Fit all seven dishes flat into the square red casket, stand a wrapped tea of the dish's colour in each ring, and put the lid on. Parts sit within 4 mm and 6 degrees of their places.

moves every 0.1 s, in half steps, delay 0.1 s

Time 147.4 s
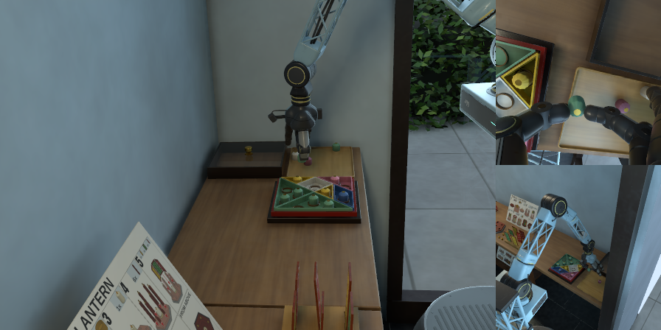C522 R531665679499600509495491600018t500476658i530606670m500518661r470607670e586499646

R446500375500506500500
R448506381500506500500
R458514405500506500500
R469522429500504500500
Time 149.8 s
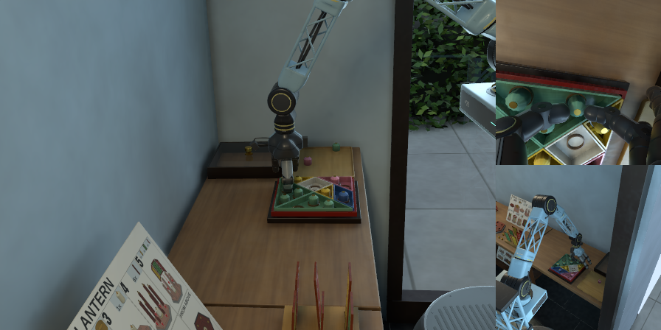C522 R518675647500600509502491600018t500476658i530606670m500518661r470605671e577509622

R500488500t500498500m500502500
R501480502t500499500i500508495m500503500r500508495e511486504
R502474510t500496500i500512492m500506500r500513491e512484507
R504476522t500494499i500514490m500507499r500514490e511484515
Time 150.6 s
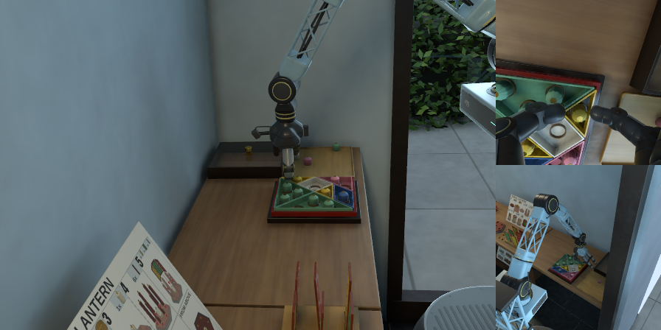C522 R519670659500600509503491600033t500470658i530622658m500526660r470622659e580505628

R523500624500506500500e503502582
R523500624r500501499
R523500624500504500500
R521500625500504500500
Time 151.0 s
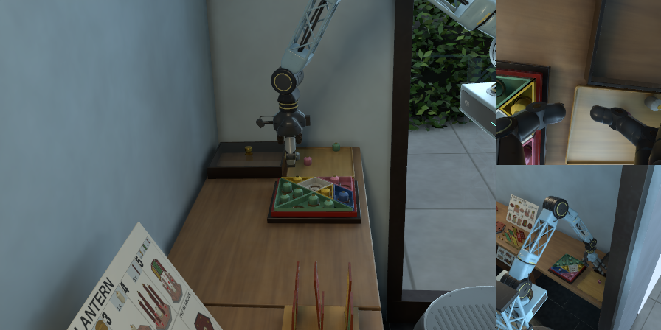C522 R524670684500600509506491599033t500470658i530625657m500527660r470624657e580506644

R521502625500504500500
R522504622500504500500
R520512614500504500500
R519522602503504501500
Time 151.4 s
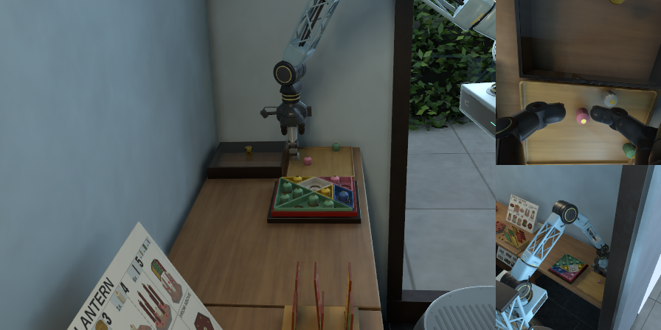C522 R528670710501600508509492599033t500470658i530625657m500527660r470624657e582508661

R514524573503504501500
R508516545
R505508520
hold
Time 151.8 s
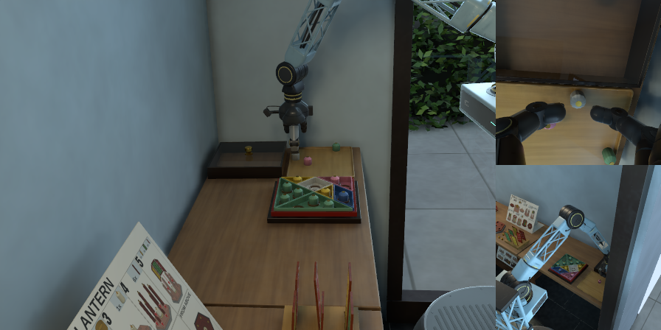C522 R530675724501600509511491599033t500471658i530625657m500527660r470624657e581514672

R500500500500500500500
hold
hold
R499504498
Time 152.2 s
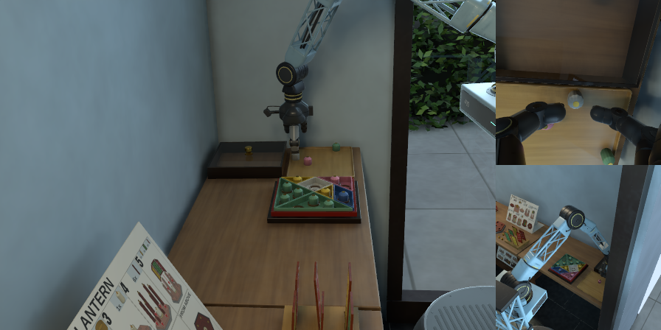C522 R530675724501600509511491599033t500471658i530625657m500527660r470624657e581514672

R499510498
R500518500
R500524500t500502500m500498500
R500522500t500505500m500495500
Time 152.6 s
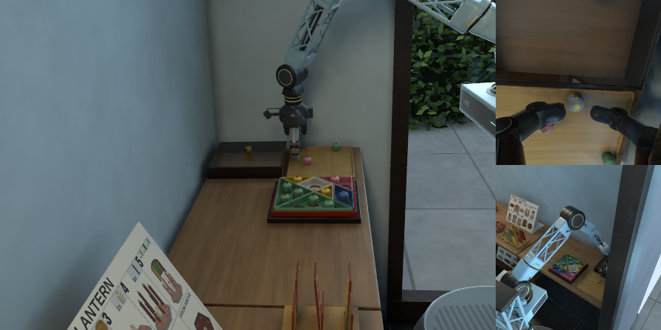C522 R530677724501600509511491599033t500471658i530625657m500527660r470624657e581515672

R500516500t500505500
Rt500504500m500495500
R500502500t500503500m500495500
Rt500503500m500495500
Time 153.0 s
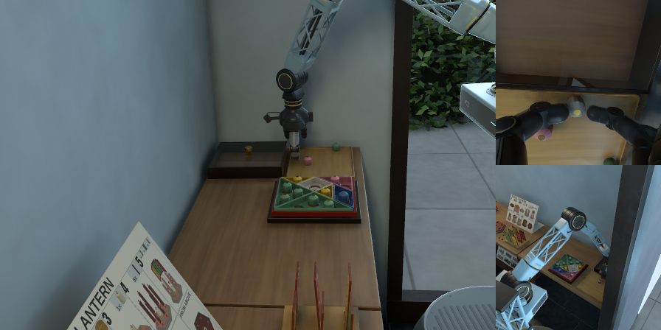C522 R530680724501600509511491599021t500476658i530625657m500520660r470624657e579517673

Rt500503500m500495500
Rt500500499m500499500
Rt500501498i500498502m500497498r500499502
Ri500494505m500496497r500495505
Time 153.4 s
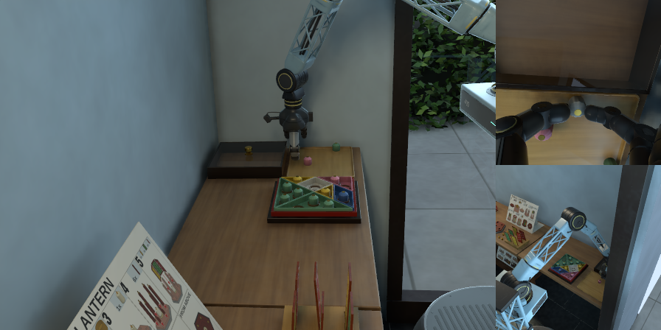C522 R530680724501600509511491599018t500477658i530625657m500518661r470624657e579517673

Rt500503499i500493506m500495498r500493506
R500498500i500493506r500492506
R500486500i500492506r500493505
R500472500i500495504r500492506
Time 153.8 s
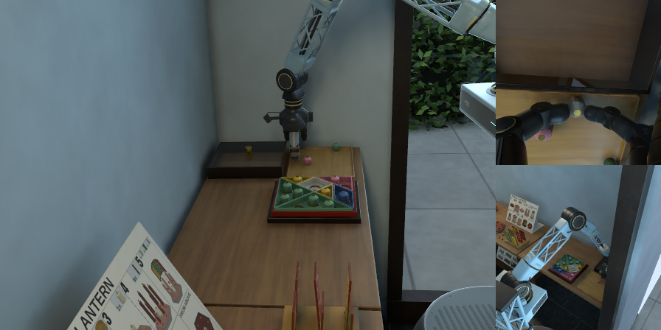C522 R530679724501600509511491599018t500476658i530616664m500518660r470615664e580517673

R499452498r500492505
R502440495i500497502r500493504
R502448477i500499500
R506466455r500498501
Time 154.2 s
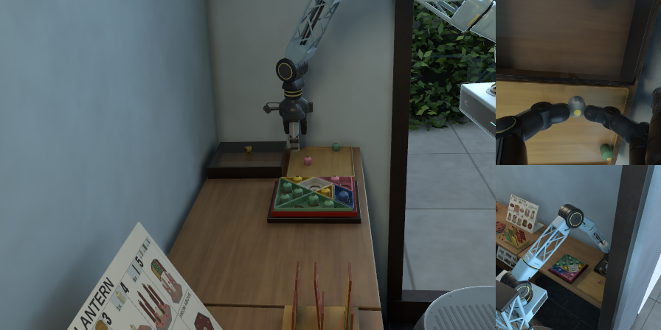C522 R530670723501600509511491599018t500476658i530612667m500518660r470607670e583512670

R507486421i500498501e508472456
R509496396i500494503r500499501
R511500378
R512500371
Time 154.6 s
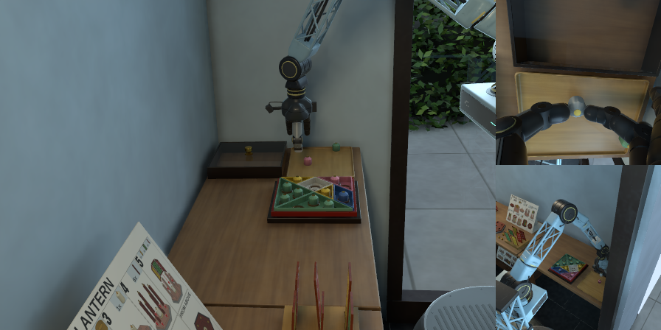C522 R532667706501600509511491599018t500476658i530608669m500518660r470606670e585505661

R514500370
R514500370
R514500370
R512498371
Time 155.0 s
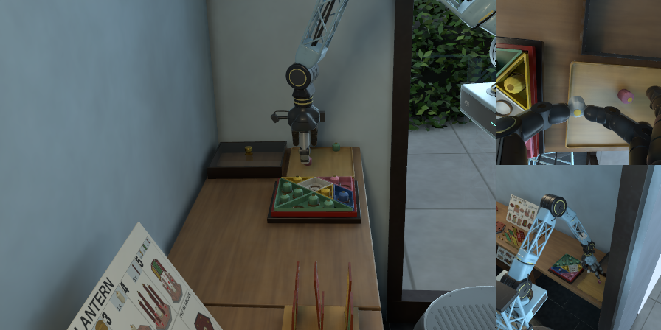C522 R535667679501600509511491599018t500476658i530606670m500518660r470605671e585500644

R512500375
R511500382
R509504405
R506506433
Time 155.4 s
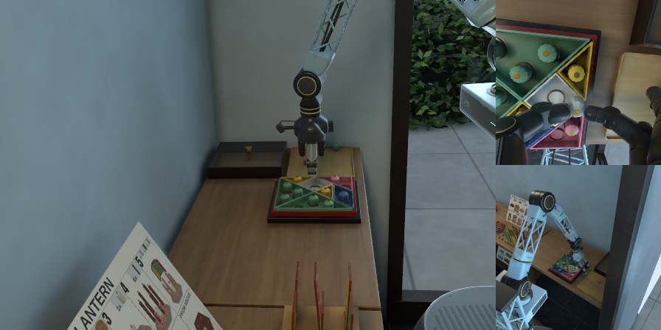C522 R538667654501600509511491599018t500476658i530606670m500518660r470605671e587497627

R504512467
R503514488
hold
hold
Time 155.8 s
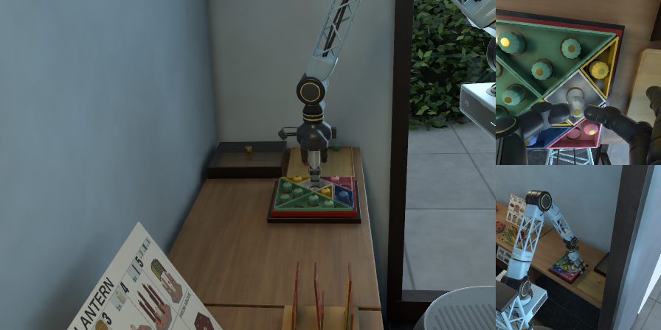C522 R539670647501600509511491599018t500476658i530606670m500518660r470605671e587498621

hold
hold
R498506501
R498512501
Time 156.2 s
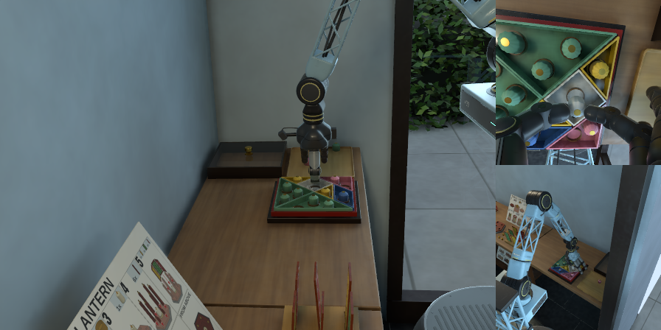C522 R538670647501600509511491599018t500476658i530606670m500518660r470605671e587499621

R498520501
R500524500
R502522499
R500516500
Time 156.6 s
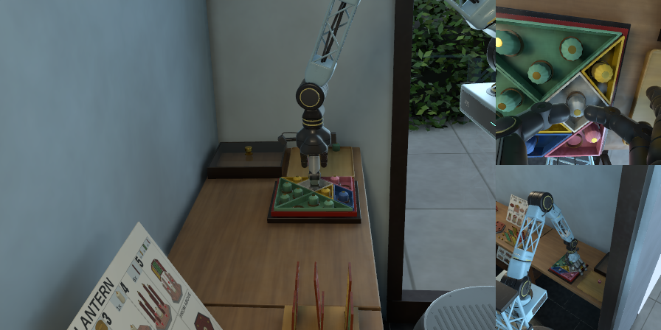C522 R538674647501600509511491599018t500476658i530606670m500518660r470605671e584502622

hold
R501502502
hold
hold
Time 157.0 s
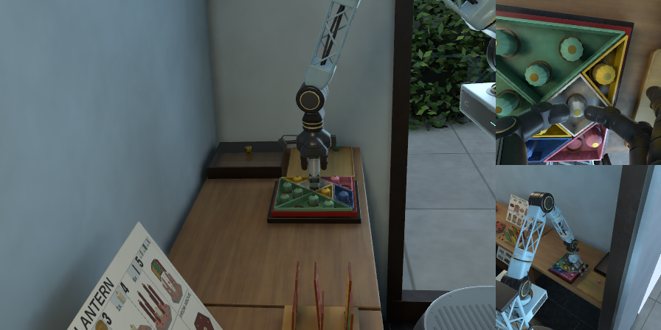C522 R538675648501600509511491599018t500476658i530606670m500518660r470605671e583502622

Rt500502499i500500501m500496498
R500498500t500501500i500500501m500499500
Rt500499500i500499500m500501500
R500496500i500499500
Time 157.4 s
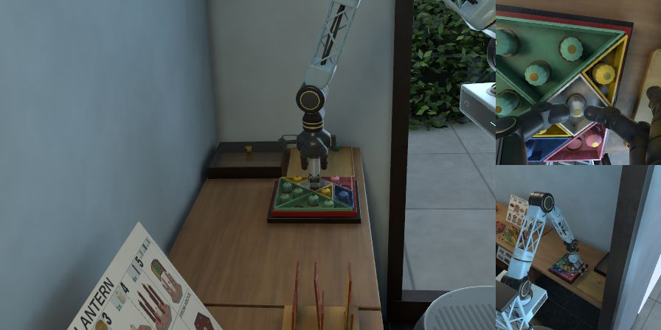C522 R538675648501600509511491599018t500476658i530606671m500518661r470605671e583502622

R500488500
R500478500t500497500i500509494m500505500r500509495
R500474500t500494500i500513492m500508500r500514491
R500476504i500515490r500513490e513484505
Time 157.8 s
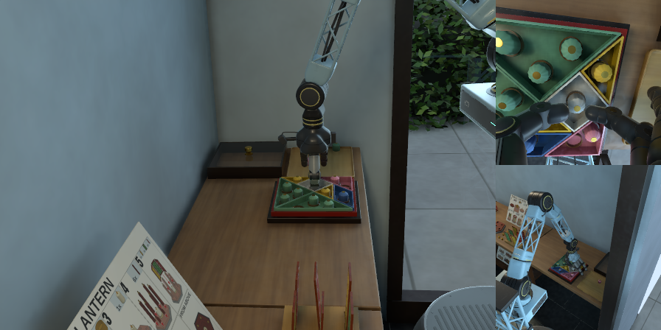C522 R538672648501600509511491599023t500475658i530610668m500521660r470612668e585501622

R502486523t500497500i500510492r500507494e507490519
R502496547i500506495r500505496e499498536
R501500581r500503497e494502558
R501500610r500505496e494504578
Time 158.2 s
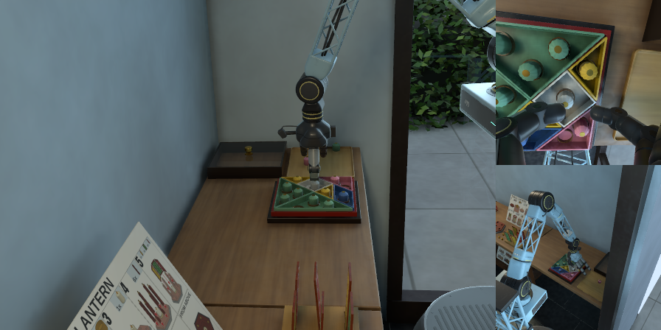C522 R538670656501600509510491599033t500470658i530624658m500526661r470619662e586499628

R503500629i500501499r500505496e496506590
R505500634r500508493e498510596
R504500635r500504496
R504504635r500502498
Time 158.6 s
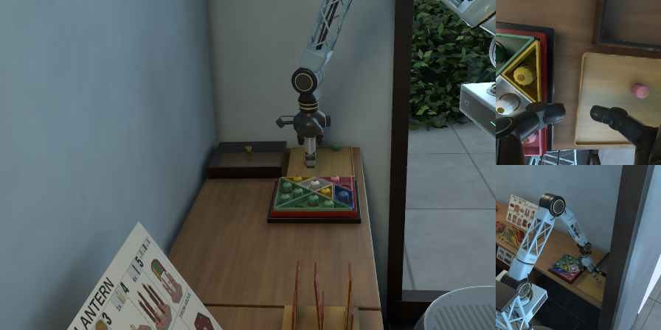C522 R539670680501600509510491599033t500470658i530624657m500526661r470624658e585500642

R503514629
R503522616
R503524582
R500518553
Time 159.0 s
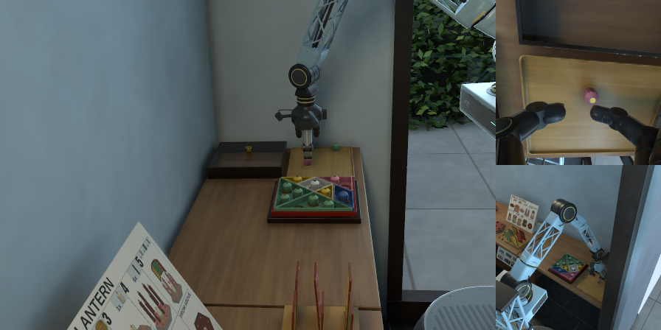C522 R539674707501600508511492599033t500470658i530625657m500527661r470625657e584506663

R499510522
hold
R500498500
hold
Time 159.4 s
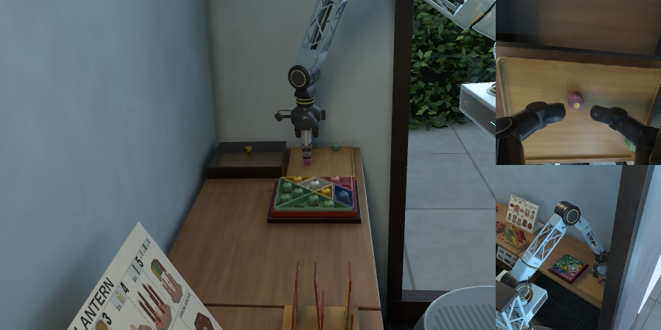C522 R539675710501600508510491599033t500470658i530625657m500527661r470625657e584507666

hold
hold
R502504499500498500500
R503510501
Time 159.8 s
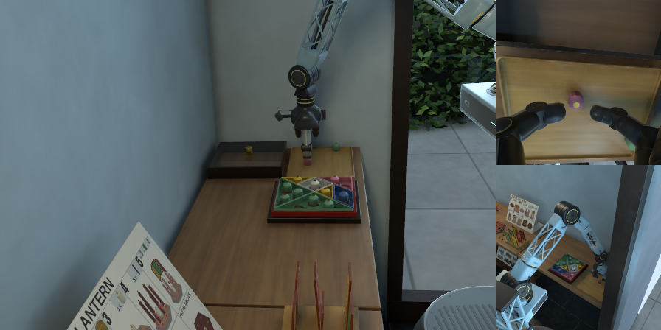C522 R539675710501600509510491599033t500470658i530625657m500527661r470625657e584507665

R503520501
R500526500t500502500m500498500
R500524500t500505500m500494500
R500514500t500505500
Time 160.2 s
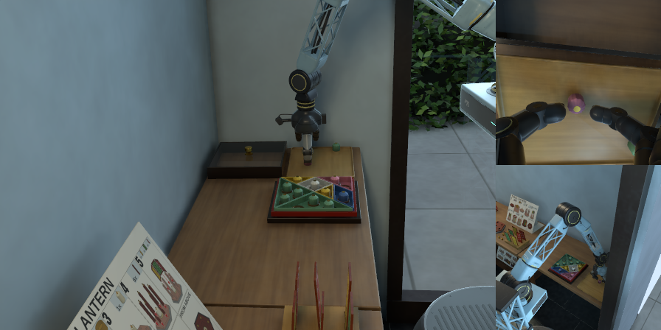C522 R539679710501600509510491599031t500471658i530625657m500526660r470625657e583510667

R500506500t500504500m500494500
Rt500503500m500494500
Rt500503500m500494500
Rt500504500m500494500
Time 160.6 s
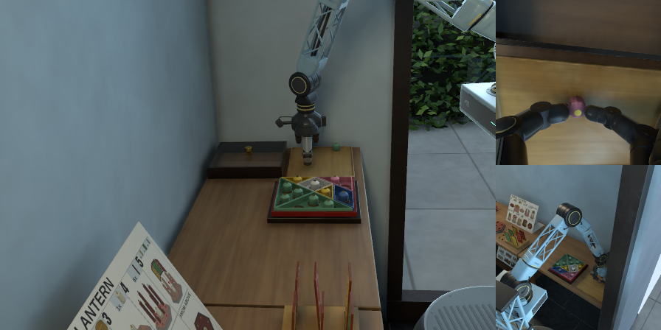C522 R539680710501600509510491599019t500476658i530625657m500518661r470625657e582511667

Rt500500499i500499501m500497498r500499501
Rt500501498i500493506m500496497r500493505
Rr500493506
Rt500504499i500492506m500494498r500492506
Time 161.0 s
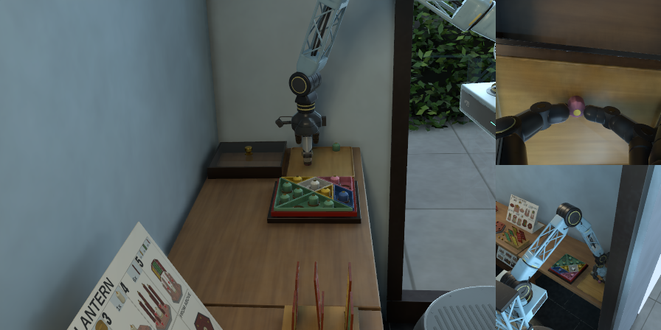C522 R539680710501600509510491599018t500476658i530621660m500517660r470620660e582511667

R500498500t500504499i500492506r500492506
R500486500i500492506r500492506
R500470500i500492505r500492505
R500446500r500493504
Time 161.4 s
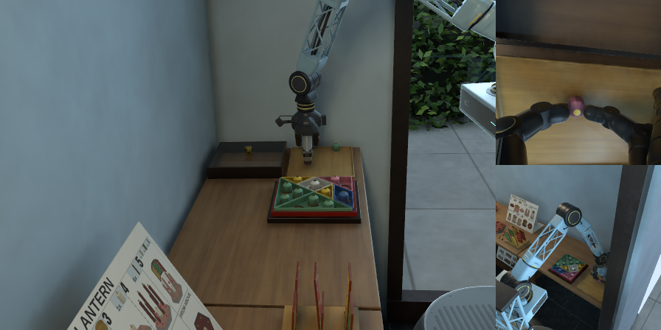C522 R539679710501600509510491599018t500476658i530611667m500517661r470611667e582510667

R502430495i500496502
R508436474500498500500
R517456448500496500500
R526480415499494498500
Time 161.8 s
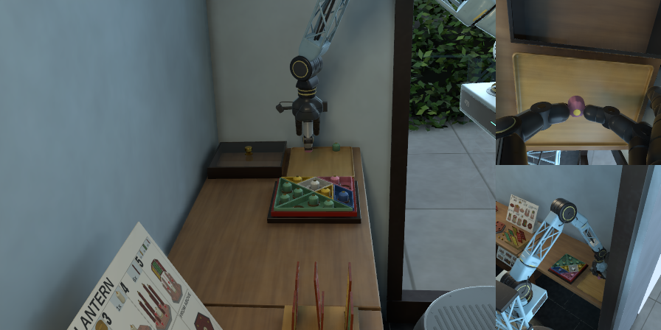C522 R540666707500600509509491599018t500476658i530607670m500517661r470606670e588502662

R533492392499492498500
R539498376500490500500
R542500372500490500500
R543500370499490498500e517474428
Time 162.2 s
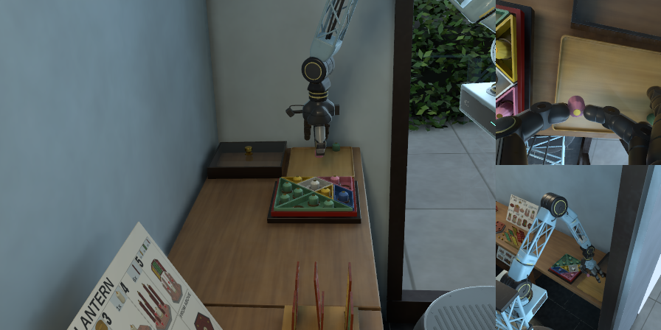C522 R548665684499600509503491600018t500476658i530606670m500517661r470606670e592494650

R541500370499490498500e517478428
R540500373499492498500e518482425
R539504380500492500500e514486427
R532514403500492500500
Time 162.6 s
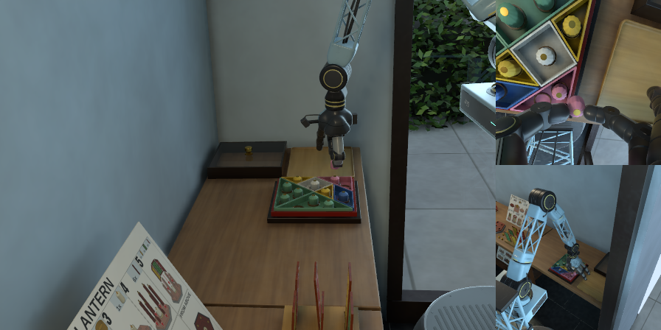C522 R556665658499600509497491600018t500476658i530606670m500517661r470606670e596490634

R523522432499494498500
R512524464
R504518485
R501510497
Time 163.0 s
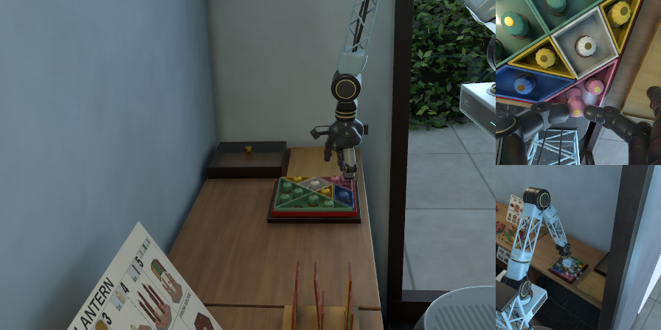C522 R561669646500600509493491599018t500476658i530606670m500517661r470606670e595490624

hold
hold
hold
R500504500
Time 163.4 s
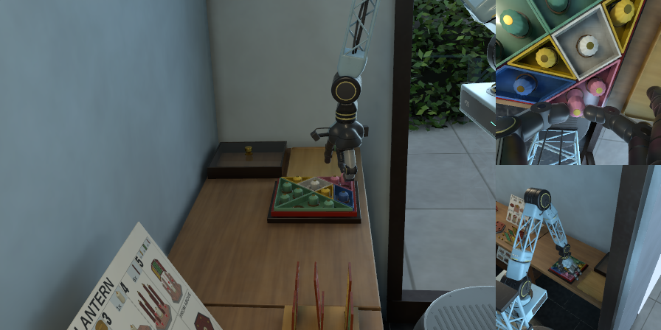C522 R561670645500600509493491599018t500476658i530606670m500517661r470606670e594491625

R497512499
R497520499
R500526500
R501522502
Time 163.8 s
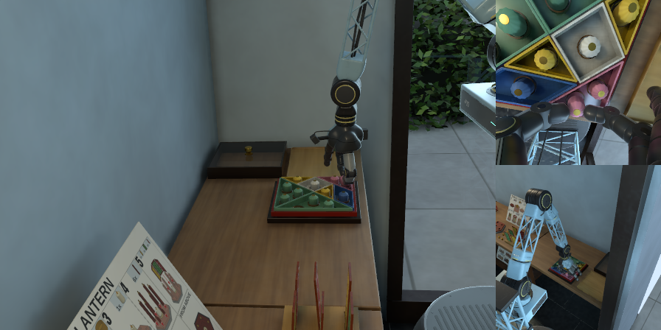C522 R560673645500600509493491599018t500476658i530606670m500517661r470606670e592493625

R501516502
R500508500
hold
hold
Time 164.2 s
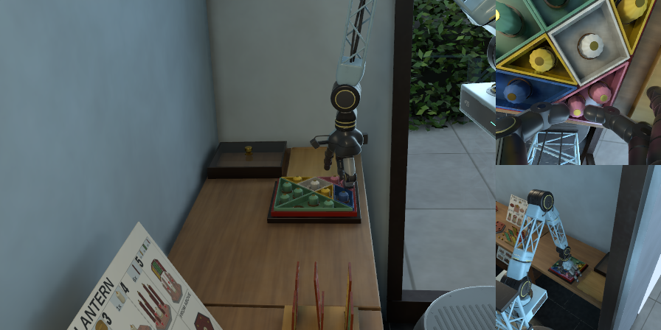C522 R560676645500600509493491599018t500476658i530606670m500517661r470606670e589496626

R500500500t500501499m500497498
R500498500t500500499m500499500
Rt500499500m500501500
R500496500t500499500
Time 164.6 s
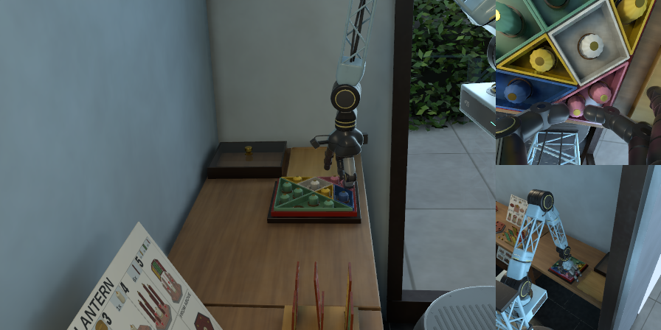C522 R560675645500600509493491599018t500476658i530606670m500517661r470606670e589496626

R500488500t500498500m500502500
R501478502t500499500i500509494m500503499r500509494
R502474510500496500500t500496500i500512492m500506499r500512492
R503476525500490500500t500494500i500514490m500508499r500515490
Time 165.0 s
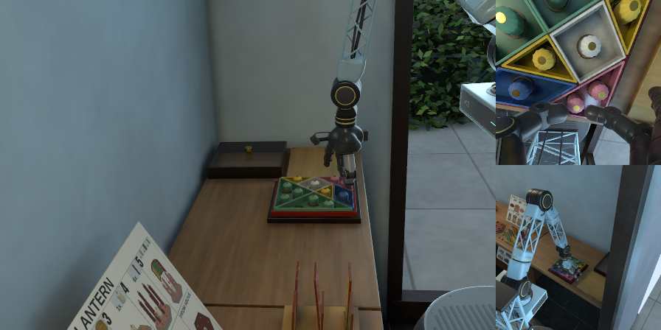C522 R561672646499600509492491599023t500474658i530614666m500521660r470613666e592493626

R503486554500482500500t500495500i500510493
R507494581500472500500t500498500i500506495r500506495
R509500604500464500500i500503497e506498592
R511500614500460500500t500501500r500502498e509500595
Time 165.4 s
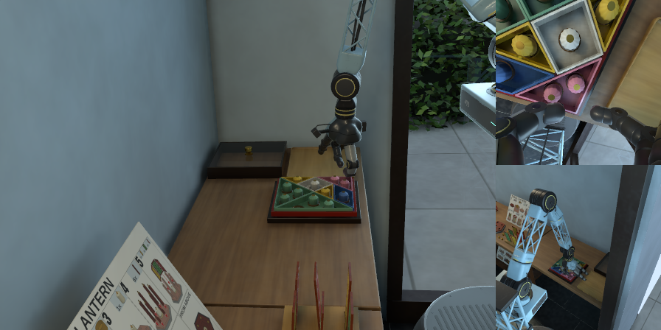C522 R561670658498600509477491597033t500470658i530623658m500527660r470622659e594491634

R511500618500460500500r500504496e513504593
R511500618500460500500i500501499e516504590
R511500618500460500500r500505496e517506589
R513500618500460500500r500503497e518508586
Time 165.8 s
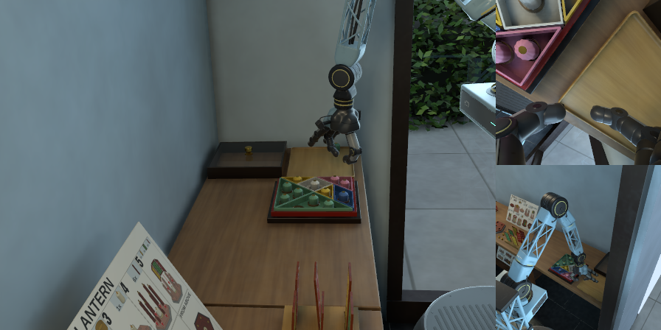C522 R563670682496600508450491586033t500471658i530624657m500527660r470621660e596492654

R511500618500460500500r500503497e521510583
R511500618500460500500r500501499e521512578
R511500618500460500500e522514576
R510502617500460500500e530518583
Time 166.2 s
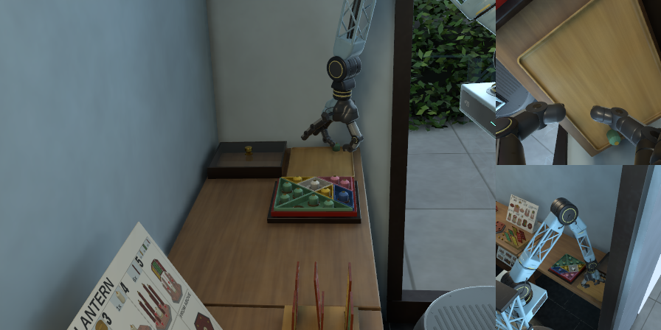C522 R565670707494600506428492569033t500471658i530624657m500527660r470625657e600494671

R510504617500460500500e535522589
R510512615501460502500e535528594
R509522604501464502500
R507524576500474500500
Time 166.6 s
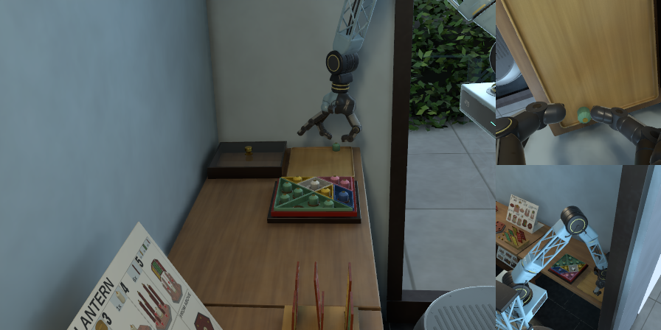C522 R567672730493600504411492545033t500471658i530624657m500527660r470625657e606498689

R503518549501484502500
R501508522501492502500
hold
hold
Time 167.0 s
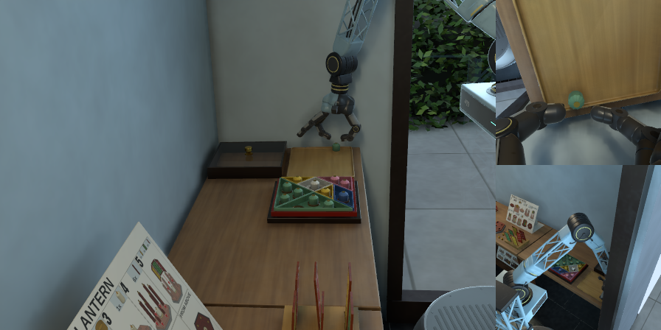C522 R567675740492600502407492535033t500471658i530624657m500527660r470625657e609503700

hold
hold
hold
R500504500
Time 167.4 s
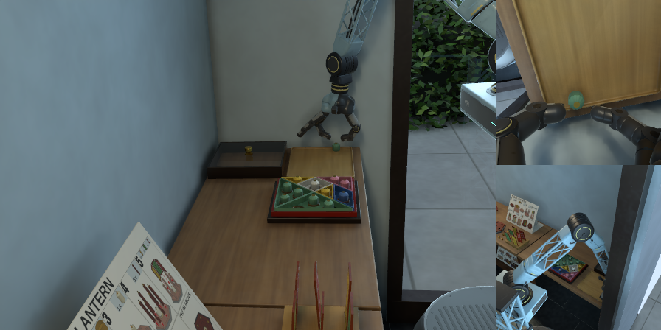C522 R567675739492600503407491535033t500471658i530624657m500527660r470625657e609503700

R500510500
R500518500
R500524500t500502500m500498500
R500522500t500505500m500495500
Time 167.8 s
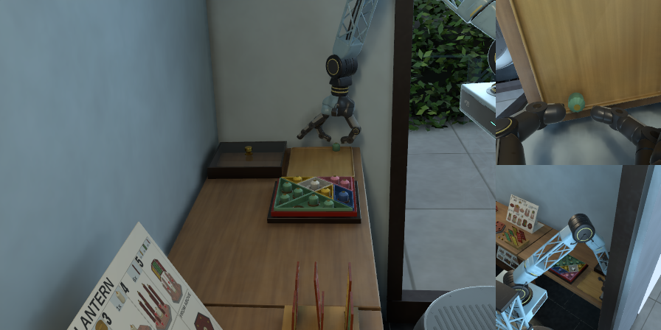C522 R567678739492600503407492535033t500471658i530624657m500527660r470625657e609505701

R500516500m500495500
Rt500504500m500495500
Rt500503500m500495500
Rt500503500m500495500
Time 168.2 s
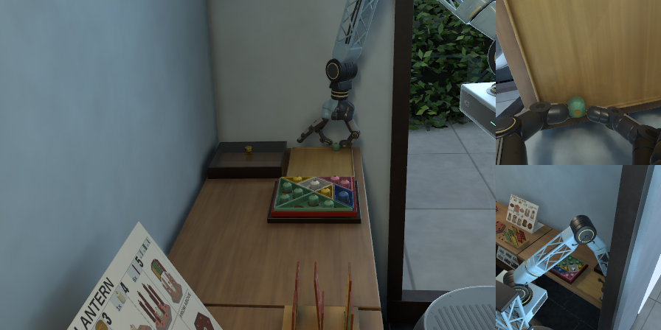C522 R567680739492600503407492535022t500475658i530624657m500521660r470625657e607507702

Rt500503500m500495500
Rt500500499m500499500
Rt500500499i500498502m500497498r500498502
Rt500501498i500495504m500496497r500493506
